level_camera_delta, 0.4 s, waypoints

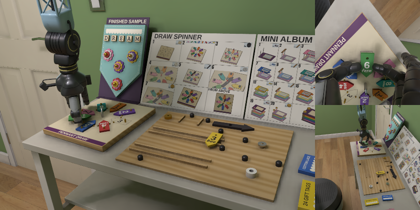R -322 453 984, -3 99 10, -21 -10 97, 26, tips 0 -27 158, 30 100 173, 0 22 160, -30 106 171. Camera 495, -3 40 92, 100 8 0

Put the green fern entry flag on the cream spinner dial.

R501501500500500500485t500502499m500495498r500505496
